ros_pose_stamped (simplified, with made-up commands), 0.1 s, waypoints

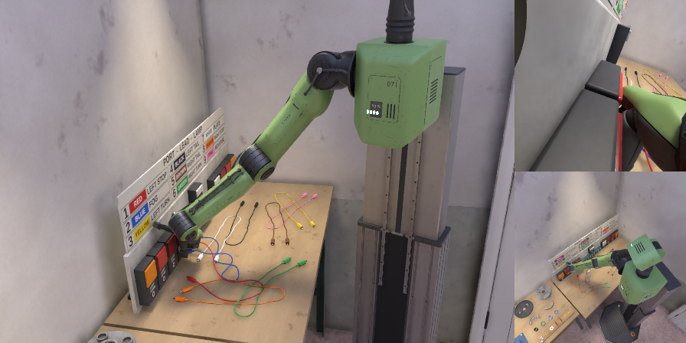R 270 -593 46, 4 -29 -96, -95 -31 6, 0, tips 5 37 104, 19 54 108, 7 45 63, -10 43 56. Base. Camera 1180 396 877, -74 -55 -39, -58 81 -4
pose: {position: {x: 0.2698, y: -0.5927, z: 0.0460}, orientation: {x: 0.805, y: -0.575, z: 0.100, w: 0.109}}
gripper: {position: 0.0000}
thumb: {thumb_x: 0.0046, thumb_y: 0.0372, thumb_z: 0.1045}
index: {index_x: 0.0195, index_y: 0.0543, index_z: 0.1077}
middle: {middle_x: 0.0067, middle_y: 0.0452, middle_z: 0.0626}
ring: {ring_x: -0.0100, ring_y: 0.0434, ring_z: 0.0557}
base: {forward: 0.0000, left: 0.0000, turn_left: 0.000}

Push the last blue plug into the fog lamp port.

pose: {position: {x: 0.2703, y: -0.5941, z: 0.0459}, orientation: {x: 0.805, y: -0.575, z: 0.093, w: 0.112}}
thumb: {thumb_x: 0.0164, thumb_y: 0.0548, thumb_z: 0.0937}
index: {index_x: 0.0225, index_y: 0.0367, index_z: 0.0932}
middle: {middle_x: 0.0067, middle_y: 0.0451, middle_z: 0.0627}
ring: {ring_x: -0.0099, ring_y: 0.0435, ring_z: 0.0556}
